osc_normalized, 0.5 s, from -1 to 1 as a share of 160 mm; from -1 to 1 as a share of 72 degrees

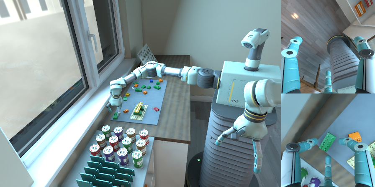R 212 -807 63, -5 -20 -98, -43 89 -16, 64, tips 0 -40 146, 34 20 147, -34 20 147. L 511 -15 320, 0 0 -100, 0 -100 0, 142, tips 0 82 147, 71 -41 147, -71 -41 147. Base. Camera 1050 -119 841, -75 -42 -51, -45 89 -7

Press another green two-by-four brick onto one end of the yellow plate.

[0.000, 0.001, -0.160, 0.000, 0.000, 0.000, 0.10, 0.000, 0.000, 0.000, 0.000, 0.000, 0.000, 0.000, 0.000, 0.000, 0.000, 0.000, 0.000, 0.000, 0.000, 0.000, -1.00, 0.000, 0.000, 0.000, 0.000, 0.000, 0.000, 0.000, 0.000, 0.000, 0.000, 0.000, 0.000]
